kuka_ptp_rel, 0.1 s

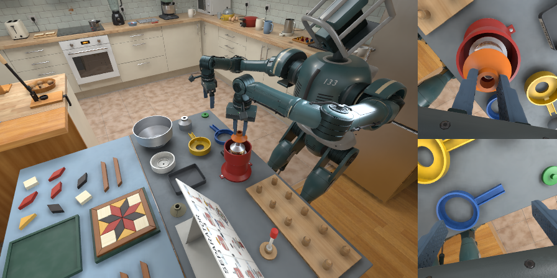R joints 48 71 -31 108 83 -110 40, 400 -402 212, 1 0 -100, -20 -98 0, 110. L joints 100 6 -89 82 -80 93 -59, 445 -47 249, 0 -1 -100, 71 -71 1, 26. Torso joints 364. Base. Camera 863 500 779, -35 -69 -64, -88 47 -4

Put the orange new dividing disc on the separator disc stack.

R: PTP_REL {A1 -0.05, A2 0.06, A3 0.02, A4 -0.03, A5 0.02, A6 0.07, A7 -0.06}
L: PTP_REL {A1 0.03, A2 -0.53, A3 0.02, A4 -0.31, A5 0.02, A6 0.01, A7 0.22}
L: GRIP(15.9)
